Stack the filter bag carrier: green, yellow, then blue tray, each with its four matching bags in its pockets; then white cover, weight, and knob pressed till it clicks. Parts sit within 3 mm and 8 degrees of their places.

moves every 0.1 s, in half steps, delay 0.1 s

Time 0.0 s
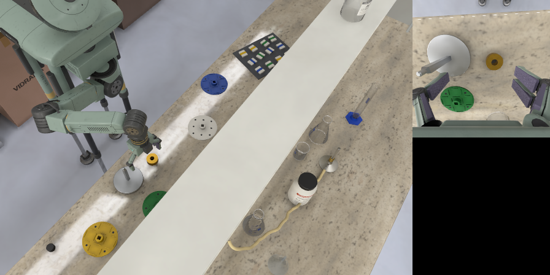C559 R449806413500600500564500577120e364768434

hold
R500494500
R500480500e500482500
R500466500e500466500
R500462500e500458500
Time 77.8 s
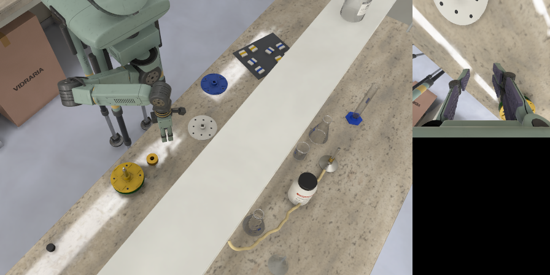C559 R470804445500600500523500403048e384764463

B478537525
B480533523
B483528519
B488520513
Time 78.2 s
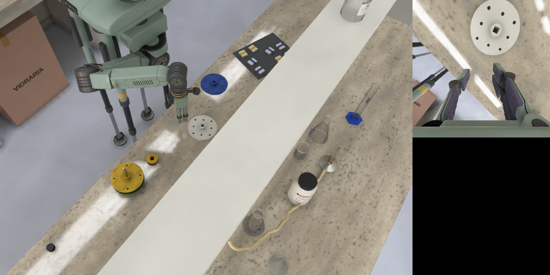C559 R484804467500600500530500405048e397764479

B493512508
hold
hold
hold
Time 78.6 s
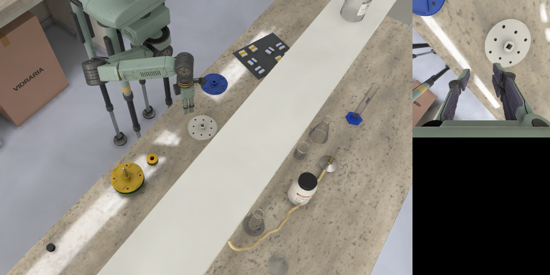C559 R488804476500600500533500406048e401764486

hold
hold
R514502520
R531502543
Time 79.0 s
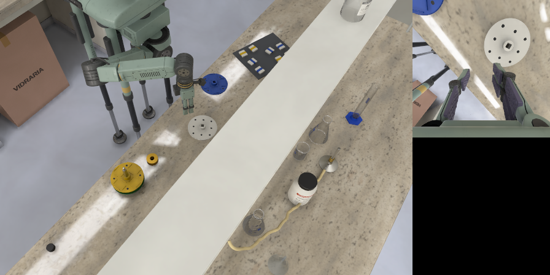C559 R488804476500600500533500406048e401764485

R552504571500498500500e544490473
R563504586500496500500e563496459
R566506591500494500500e574484463
R567504593500494500500e584484461
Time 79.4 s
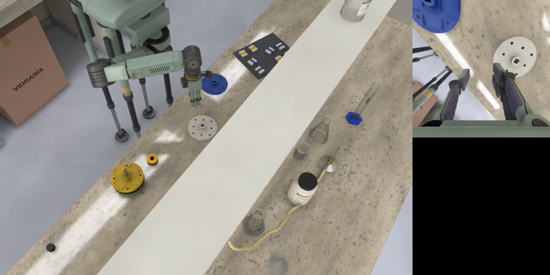C559 R497805488500600500534500406048e409762481

R567504593502494498500e596494459
R569506597502494500500e615508451
R569506595502494500500e621500464
R567506593502494500500e627502474
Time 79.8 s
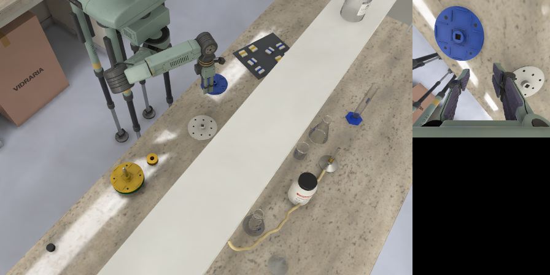C559 R511806507500600499538500408048e429760473

R567504593502494498500e637508482
R569506593502494498500e639508494
R569506593e638506506
R569504595500494500500e640504520
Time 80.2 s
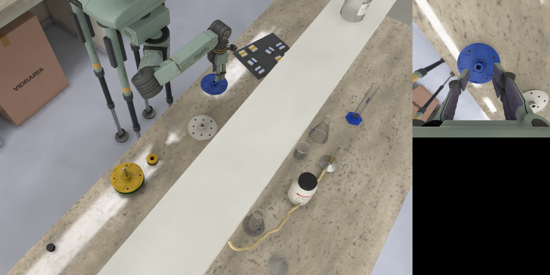C559 R524807526500600500542500409048e456760469

R567504593500494500500e636512527
R569506593502494498500e632514538
R566506591502494498500e615502549
R566506591502494498500e613508558
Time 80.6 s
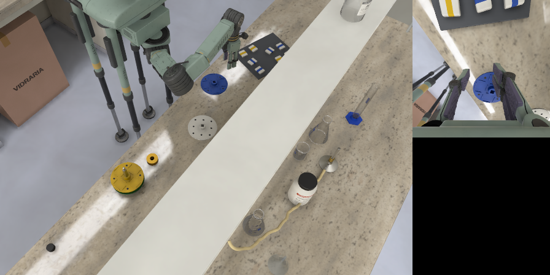C559 R538808546499600500545500411048e485762475

R566508591500496498500e610518562
R566512587502496500500e598516567
R555514573e570504558
R543514557502498498500e549502545
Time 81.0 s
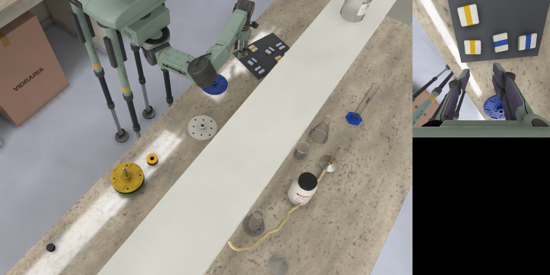C559 R552810564499600499549500413048e507763488

R526512532
R515510515
R507508505
hold
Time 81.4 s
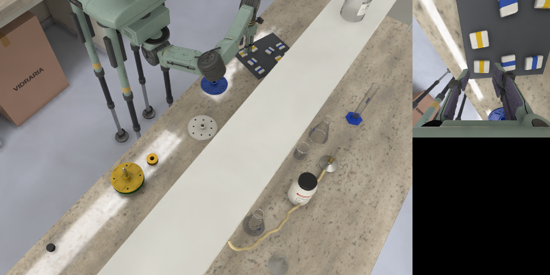C559 R558812573500600500549500413048e515764495

R500502500
hold
hold
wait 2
R497514496
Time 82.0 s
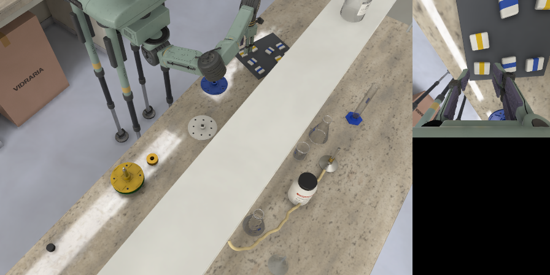C559 R558813573500600500549500413048e515764495

R497530494
R497538494
R499534496
R500524500
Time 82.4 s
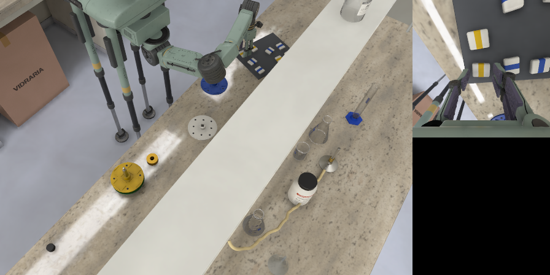C559 R558819572500600500549500413048e515766493

R500514500500502500485
R500508500
R500504500500500500500
R500502500
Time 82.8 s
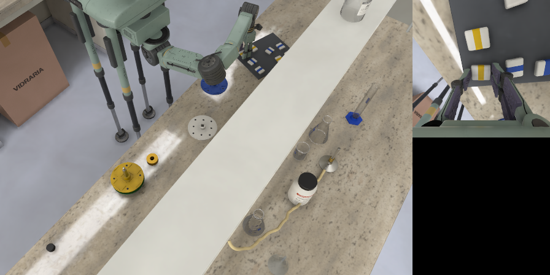C559 R558821572500600500549500413039e515768493

hold
hold
hold
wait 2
R500486500
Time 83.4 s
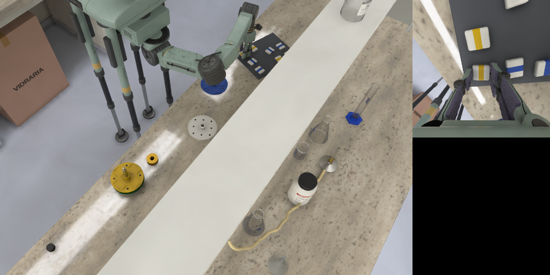C559 R558821572500600500549500413035e515768493

R500470500
R495452495
R489446486
R479448474500502500500
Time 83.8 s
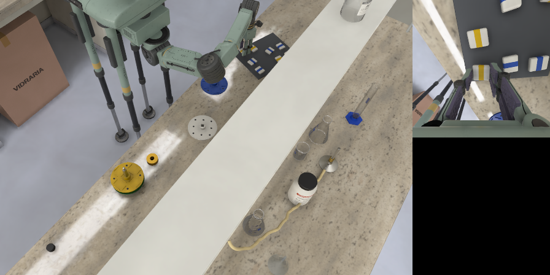C559 R557815572500600500549500413035e514765493

R468456461500504500500
R457462447500506500500
R449470436498508500500
R439478424498512502500
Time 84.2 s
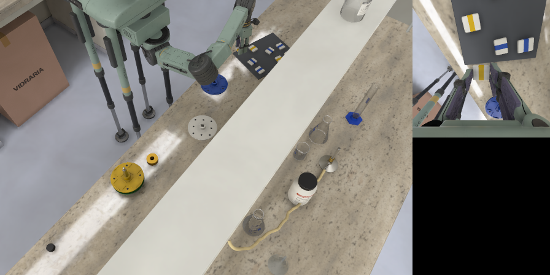C559 R550806563501600500546500411035e506762488

R431484416500516502500e413514437
R425490408500518502500
R425496408500520502500
R427498408498520502500
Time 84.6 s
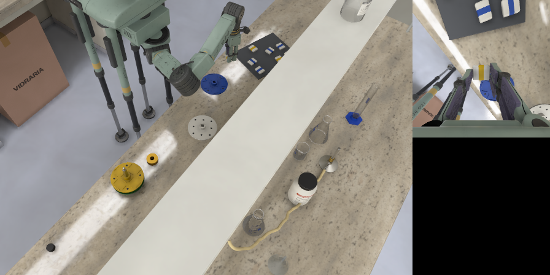C559 R536803546501600500536500407035e488764475

R427500408498522502500
R428500410498520502500e366508471
R428502410500520502500e356504483
R425500408500520500500e347496501
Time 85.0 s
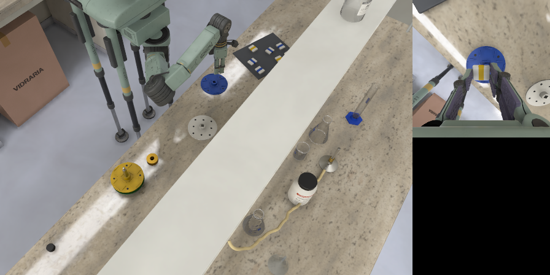C559 R521803527500600500522500403035e464768466

R425500406498522500500e353506508
R428500410498522502500e358498525
R428500410500520502500e361496539
R427500408500520502500e365492550
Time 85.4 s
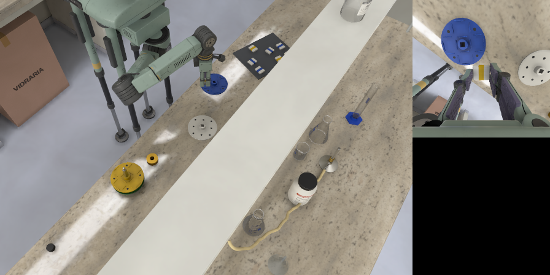C559 R506803508500600500507500400035e433769468

R427500408498520500500e377490560
R427500408498522500500e394496561
R428498410498522500500e407492565
R428498410498520502500e423500555
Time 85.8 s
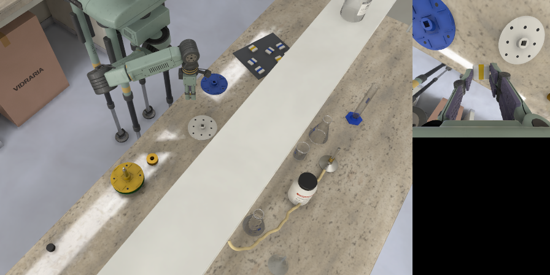C559 R491802490501600500493501400035e407768479

R425500408498520502500e436494557
R428500410500520500500e447494553
R428500410498522500500e457500543
R427500408498522500500e467512529
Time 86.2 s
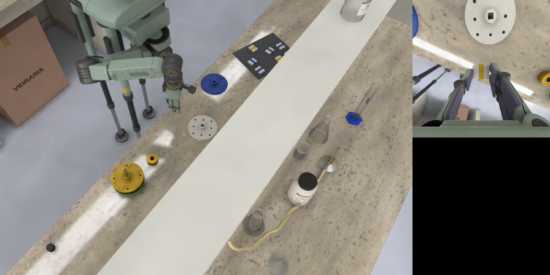C559 R476802471501600501478501402035e393767491

R427502408498520502500e477496529
R427500408498520502500e484480532
R429498408498520500500e490484522
R430498410498520500500
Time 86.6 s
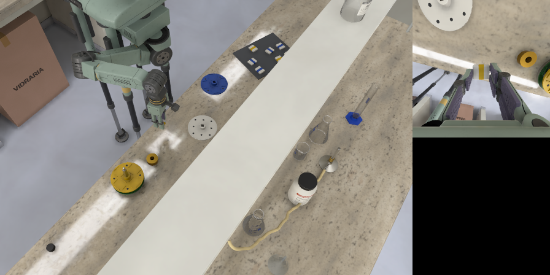C559 R461802453500600501464501407035e387767497

R427500406498522500500
R430502410498522500500
R429500408498520500500
R429500408498518502500
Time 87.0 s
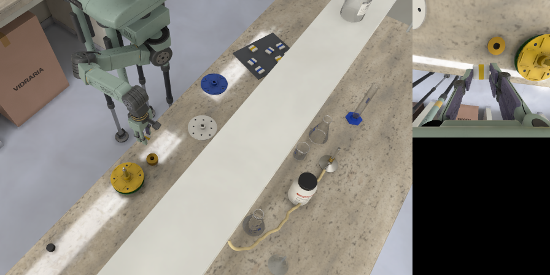C559 R446802434501600501451501413035e387768498

R429502408498516502500
R429506408498512502500
R434508411498508500500
R445510425498506500500
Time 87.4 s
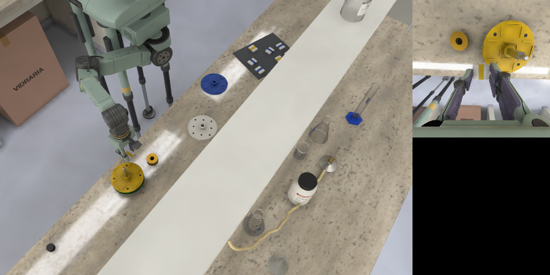C559 R429803413500600501441501419035e392769491

R460510442
R476510462
R490510478
R498508490
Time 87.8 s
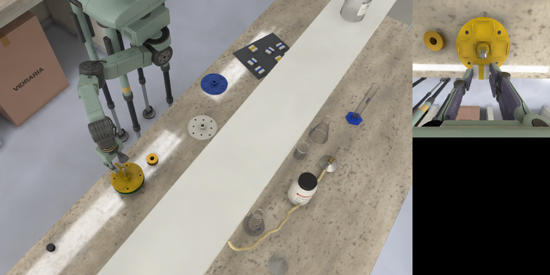C559 R423805405501600501440501420035e395770487

R501506496
hold
hold
hold
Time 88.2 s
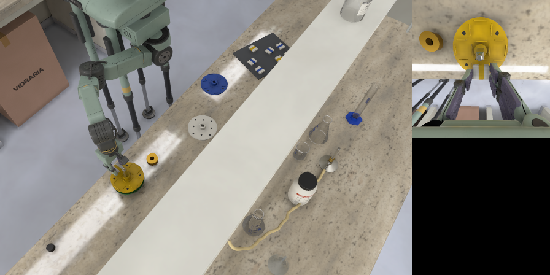C559 R423806404500600500440500420035e395771487

R502514502
R504530501
R504536501
R502528500
R500518500
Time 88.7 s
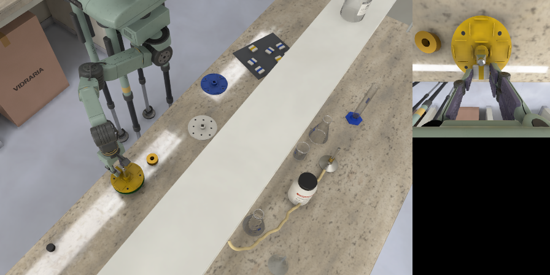C559 R423811405500600500440500420035e394773487

R500512500500500500513
hold
hold
hold
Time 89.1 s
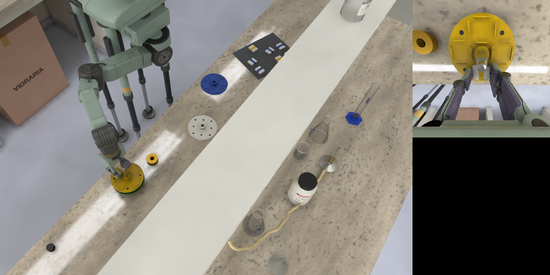C559 R423813405500600500440500420039e393775487

hold
hold
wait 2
R500488502
R503476506
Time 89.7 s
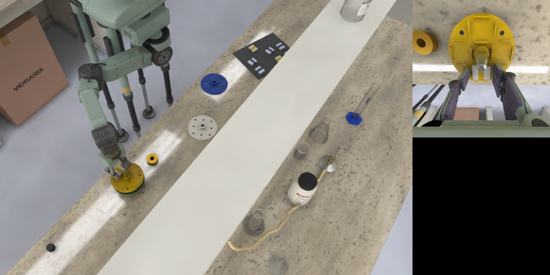C559 R423813405500600500440500420048e393775487

R515468524
R527472548500498500500
R546476571500496500500
R559480584500494500500
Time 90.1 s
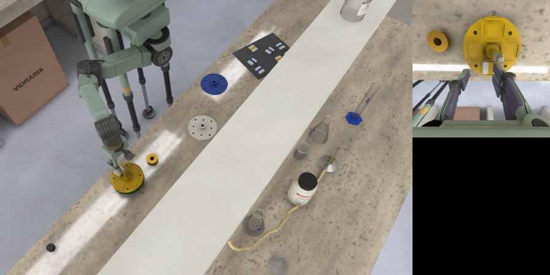C559 R427807411500600500441500419048e392772490

R571486592500490500500
R575492594502486500500
R577498593502480500500
R579500591502478500500
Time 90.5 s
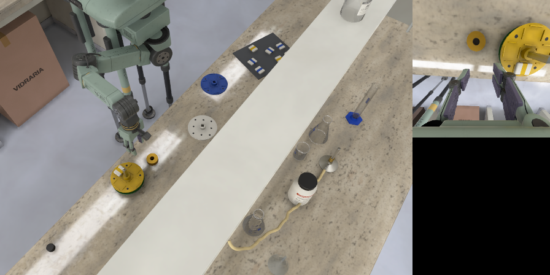C559 R441805430499600499448499415048e387769497

R576500589502478498500
R579500591504476497500
R577500591504476499500
R576500589502478500500
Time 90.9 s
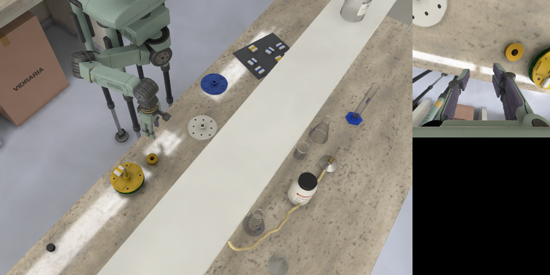C559 R457805448500600499462499407048e386768499

R578500589502478500500
R579500591502476498500
R581500592502476498500
R579502591502476498500
